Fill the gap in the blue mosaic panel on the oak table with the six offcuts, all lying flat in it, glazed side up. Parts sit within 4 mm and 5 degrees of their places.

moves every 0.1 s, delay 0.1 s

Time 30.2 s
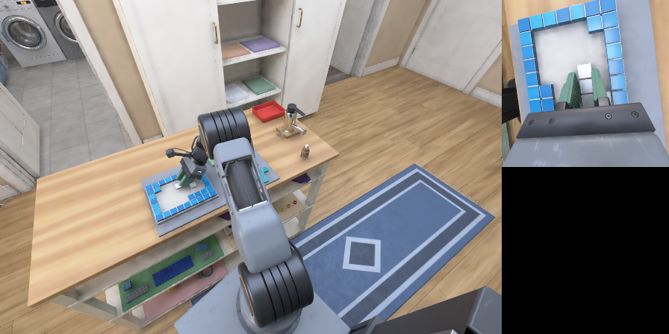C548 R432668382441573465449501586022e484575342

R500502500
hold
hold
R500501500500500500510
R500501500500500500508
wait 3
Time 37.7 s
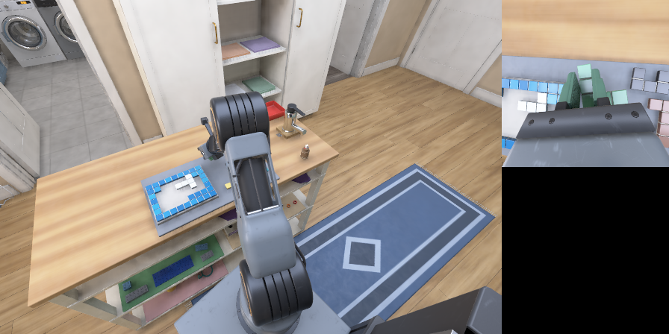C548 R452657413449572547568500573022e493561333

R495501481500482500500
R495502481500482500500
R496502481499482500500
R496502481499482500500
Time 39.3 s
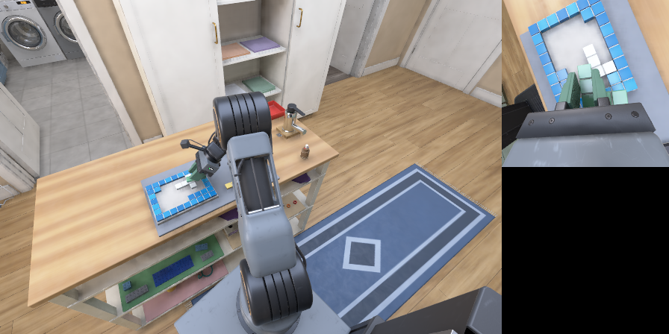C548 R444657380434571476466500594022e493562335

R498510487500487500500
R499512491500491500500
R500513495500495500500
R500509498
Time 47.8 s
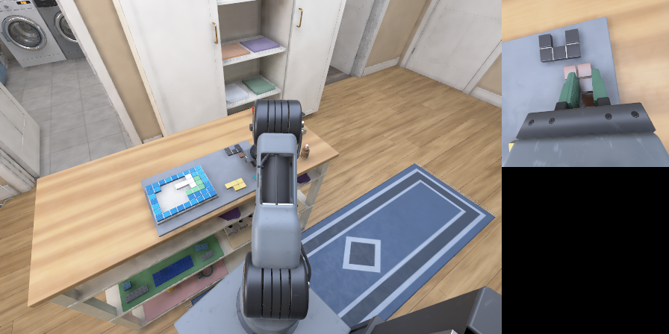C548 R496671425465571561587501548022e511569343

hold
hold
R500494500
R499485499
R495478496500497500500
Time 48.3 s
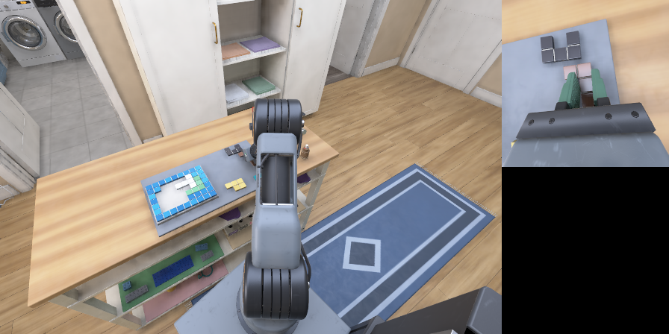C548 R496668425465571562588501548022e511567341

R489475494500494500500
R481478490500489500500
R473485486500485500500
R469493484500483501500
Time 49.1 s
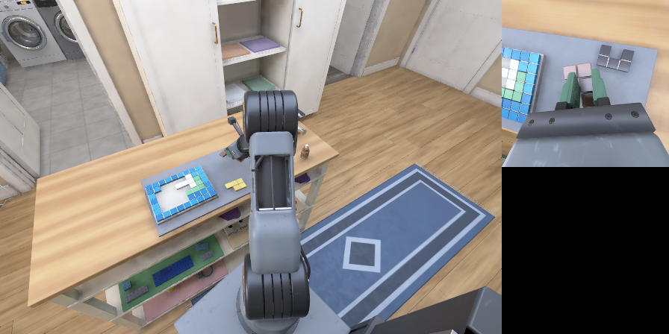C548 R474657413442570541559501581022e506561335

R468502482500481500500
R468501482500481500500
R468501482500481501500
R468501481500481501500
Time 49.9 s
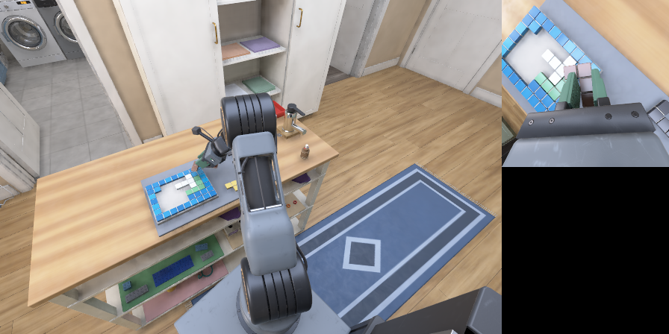C548 R445657397429570503505501600022e495564337

R469501482499482500500
R470501482500481500500
R470501481500481501500
R470502482500481501500
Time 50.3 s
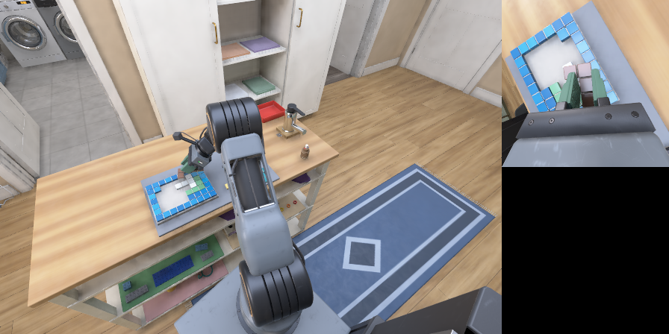C548 R432657389431570483477501597022e488568338

R471504483500482500500
R474507484500484500500
R478510486500487500500
R485512491500491500500
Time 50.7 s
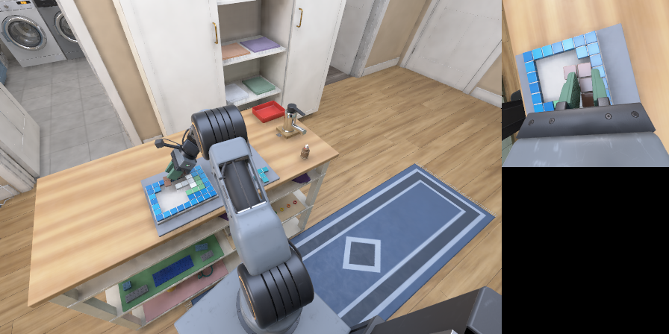C548 R421660383437570467454501589022e480573339

R492512496500495501500
R497508499500498501500
hold
R500501500
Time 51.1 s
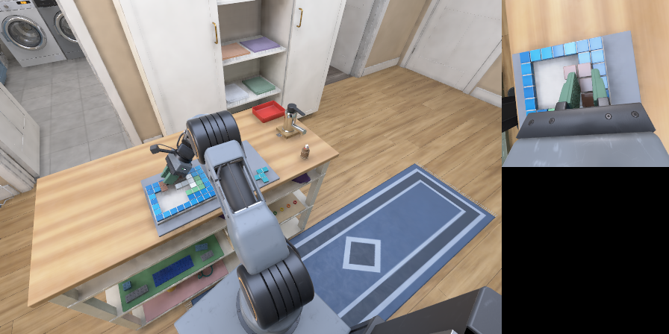C548 R418663381438570464450501587022e479576340

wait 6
R501502500
R501504500500499499500
R500506501
R499506501
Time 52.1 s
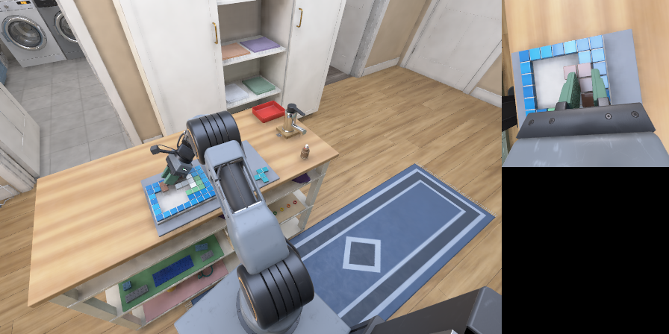C548 R419664381439571463449501586022e478577340

R500506500
R500506500
R500505500
R500503500
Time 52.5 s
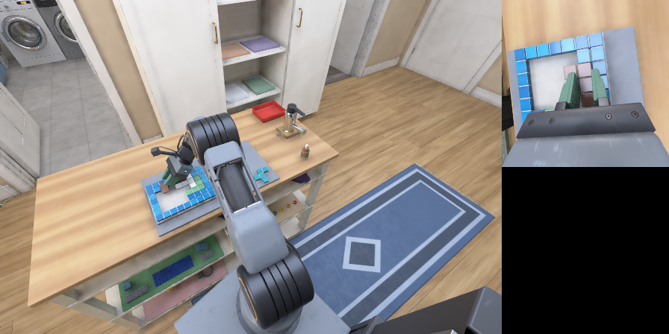C548 R418666382439571463449501586022e478578341

hold
hold
R500501500500500500510
R500501500500500500508
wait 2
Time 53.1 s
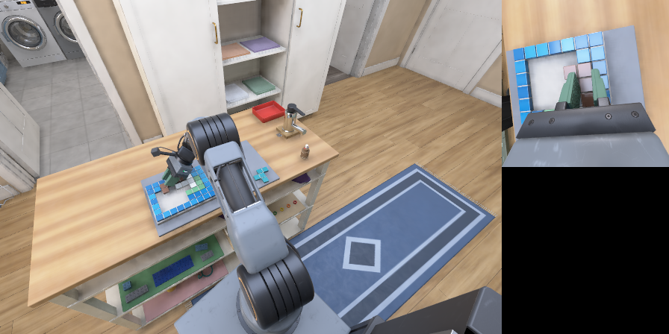C548 R418666382439571463449501586029e478578341

hold
hold
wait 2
R501494501500501500540
R503487502500502500540
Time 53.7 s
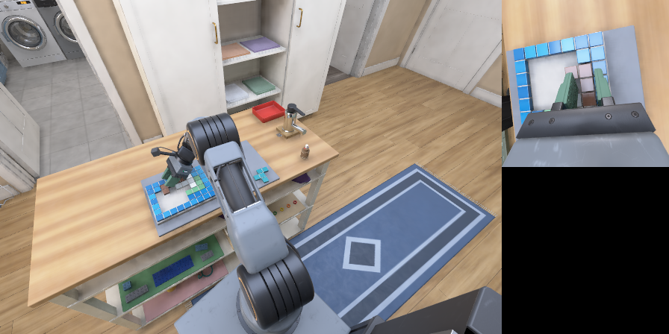C548 R419666381439571463449501586030e478578341

R507485507501506500540
R511487512500510500540
R516491516500513500540
R519494519500516500540
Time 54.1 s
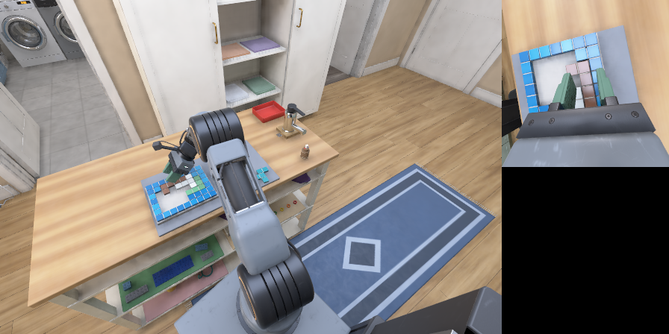C548 R422660385436571471459501591045e482572339

R520497521500517500540
R521500522500518500535
R522501523500519500500
R523500522500519500500
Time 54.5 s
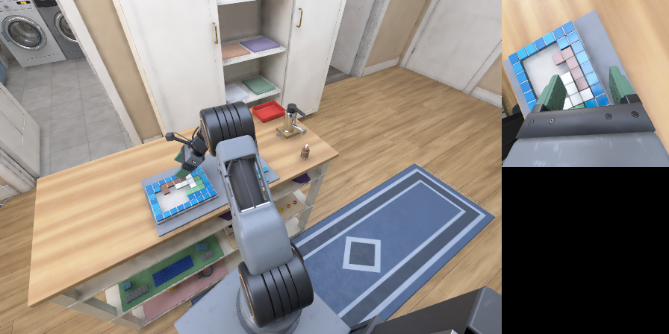C548 R431658395430571488485501599081e488569339

R523500522500518500500
R522500522501518500500
R523501523501519500500
R523501523500519500500
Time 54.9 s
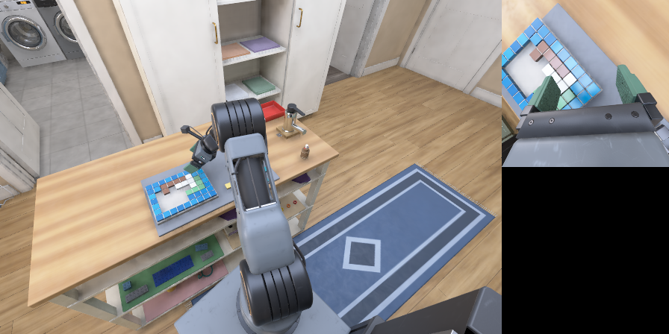C548 R441658404430571508513501599093e493567339

R523501522500519500500
R523500522500518500500
R523500522500518500500
R524501522500519499500
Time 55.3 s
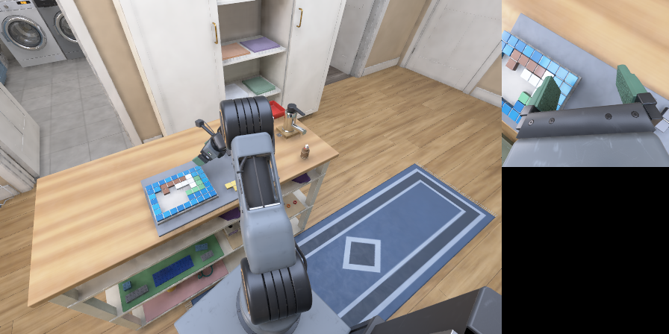C548 R452658414435571527540501592093e497566339

R524501521500519499500
R524500522501519500500
R524500522501518500500
R524501522500519500500
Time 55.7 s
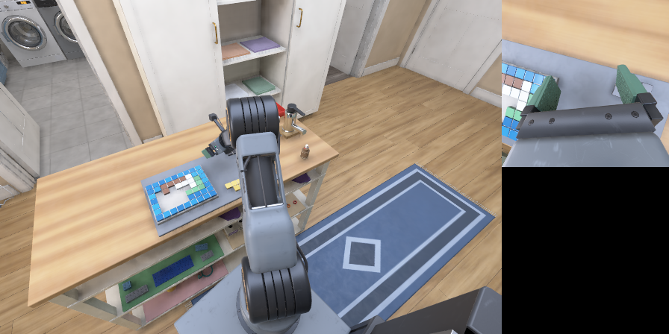C548 R462657424445571545564501577093e499566339

R524502521500519500500
R524502521500518500500
R522503519500516500500
R518505515500514500500
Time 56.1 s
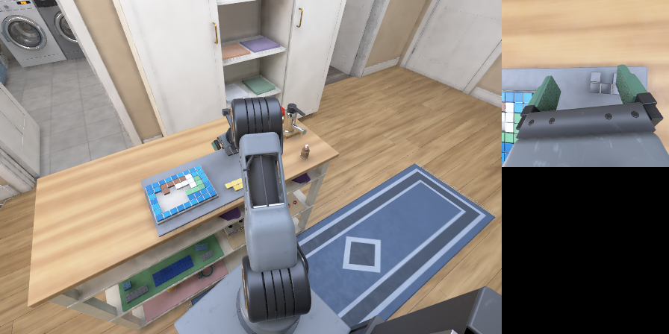C548 R473658433460571558583501556093e501568341

R513507510501510500500
R508508506501506499500
R504506503500503499500
hold
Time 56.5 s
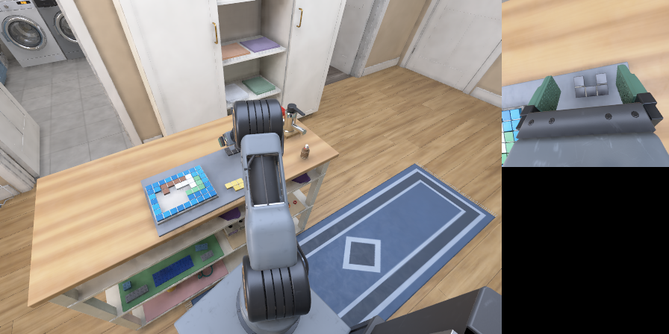C548 R478660437468571563589500545093e501570342

hold
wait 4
R499502499
hold
R500502499
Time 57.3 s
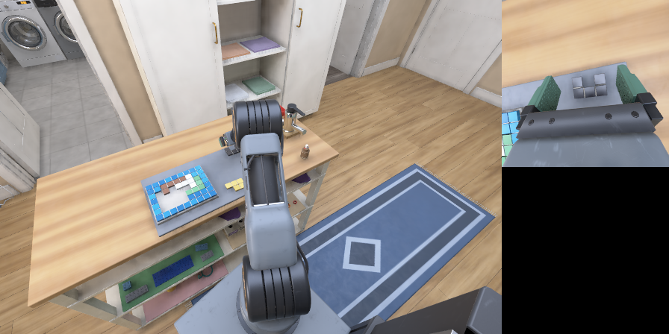C548 R478660437468571563589500545093e501570342

hold
R500503499500500500494
R500506499
R501512499500500501500
R501519500
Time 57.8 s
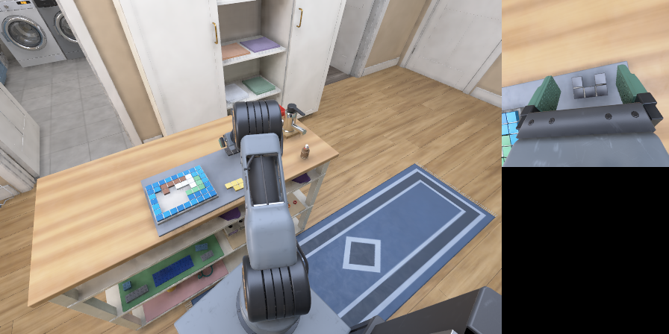C548 R478662437468571563589501545087e501571343

R501523500
R500520499
R500514499
R500508500
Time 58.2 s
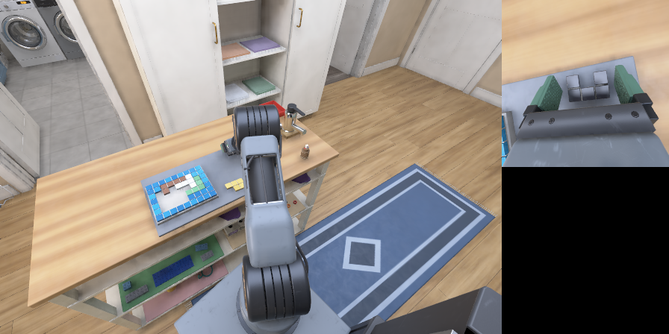C548 R478670437468571563589501545087e501576346

R500505500
R500503499
hold
hold
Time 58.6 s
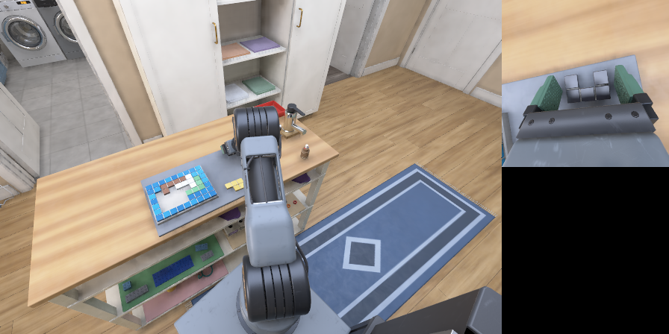C548 R478671437468571563589501545087e501576347

R500501500500500500475
hold
hold
hold
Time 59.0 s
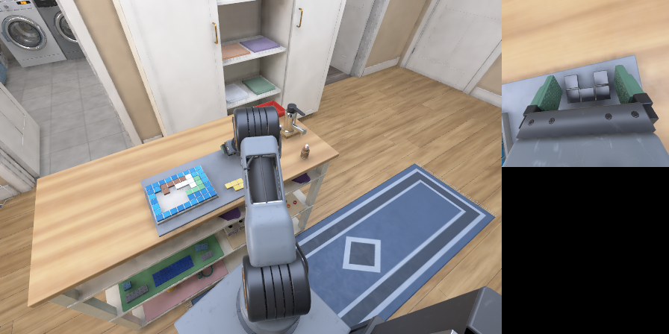C548 R478671437468571563589501545079e501576347

hold
hold
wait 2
R500498499
R499493499
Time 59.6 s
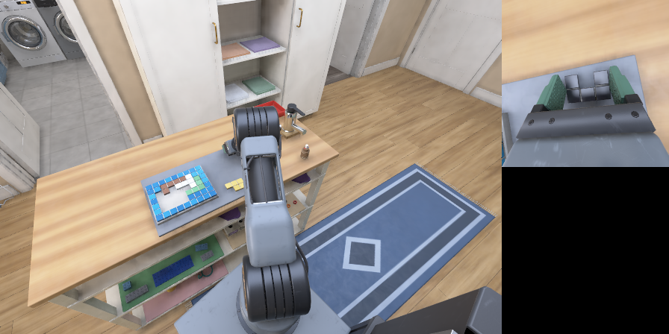C548 R478671437468571563589501545072e501576346

R497490497499499500500
R494489495498499500500
R490488493497498501500
R487488490496497501500
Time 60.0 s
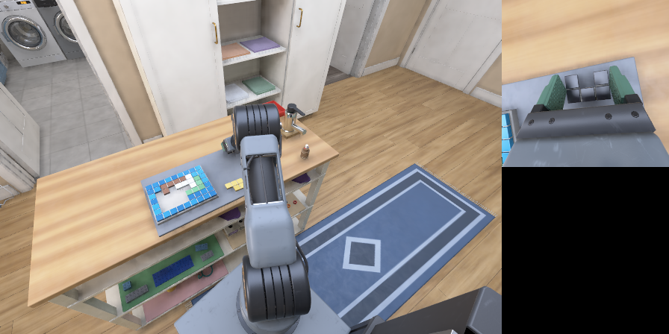C548 R476666436467572561589502546072e500572344

R486487489496497500500
R487487488496498499500
R489487487495498498500
R490487487495499498500
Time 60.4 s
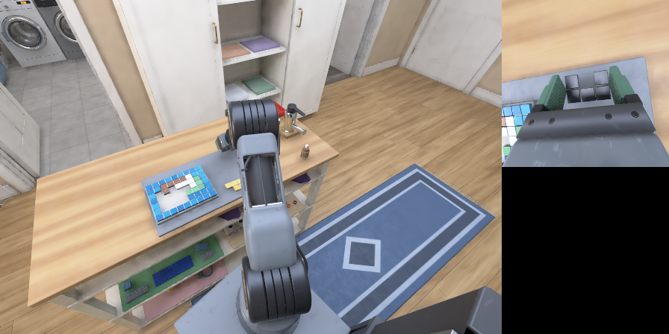C548 R470659432465576555587505549072e498567340

R493488488496500497500
R494488489496500497500
R496487489496501496500
R498487490497502495500
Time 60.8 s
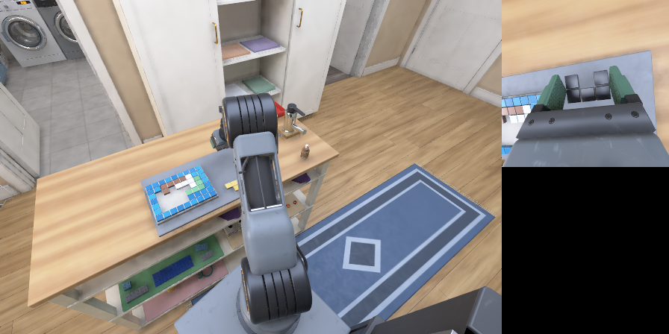C548 R467653427468581550587504549072e497562335

R499489492498502496500
R499491494499501497500
hold
hold
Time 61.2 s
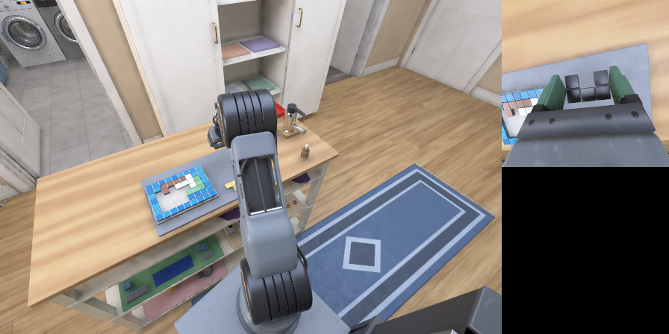C548 R466648423474583548588500547072e496559332

hold
hold
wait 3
R501500501
hold
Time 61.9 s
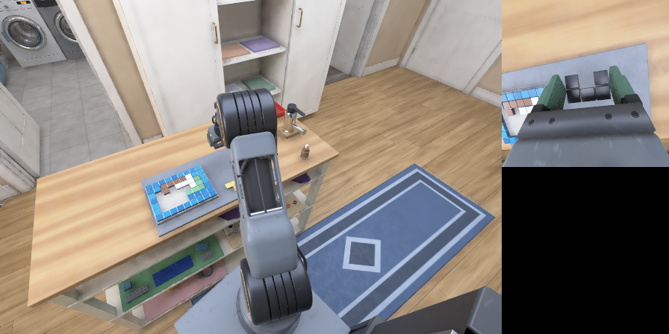C548 R467648424474584548588500547072e496559332

hold
hold
R497502498
R487503493501501501500
R470506482504501502500
